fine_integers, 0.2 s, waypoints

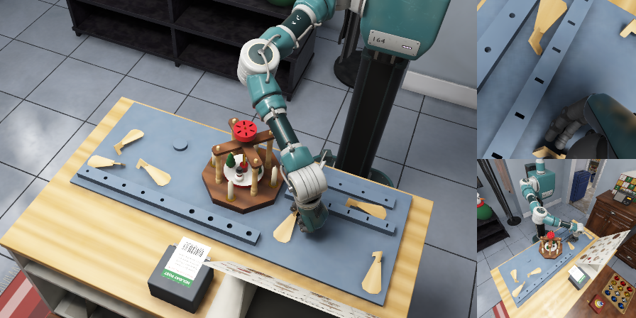R 547 -69 833, -22 -54 -81, 1 83 -56, 16, tips 15 31 125, 24 62 125, 6 62 125, -10 40 66, -22 39 60. Base. Camera 1282 65 1948, -58 -25 -78, -40 92 1
54682,-6938,83293,-1129,-28012,8546,1554,1496,3150,12453,2407,6248,12526,632,6159,12472,-968,4035,6576,-2156,3906,5951,0,0,0

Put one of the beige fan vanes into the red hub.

54649,-6961,83229,-1125,-28000,8559,1248,1496,3546,12455,2407,6048,12526,631,6040,12575,-1017,4021,6583,-2123,3910,5990,-9,8,1
